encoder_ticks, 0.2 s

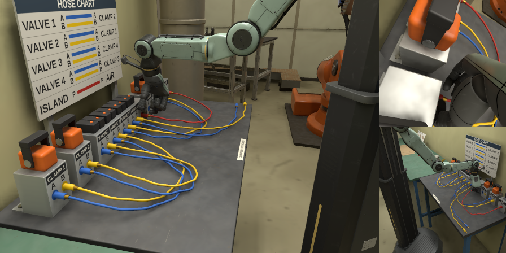R joints -48 29 61 -12 -90 100, 488 428 54, -25 35 -90, 57 -71 -43, 11, tips 24 35 129, 23 78 131, 8 52 89, -13 48 79. Torso joints 830. Base. Camera -587 653 462, 86 -32 -39, -35 -94 0
1502,2373,2739,1913,1023,3185,11,24,35,129,23,78,131,8,52,89,-13,48,79,830,0,0,2048

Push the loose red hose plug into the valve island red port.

1523,2328,2831,1894,967,3207,12,23,35,129,23,78,131,8,52,89,-13,48,79,830,0,0,2048
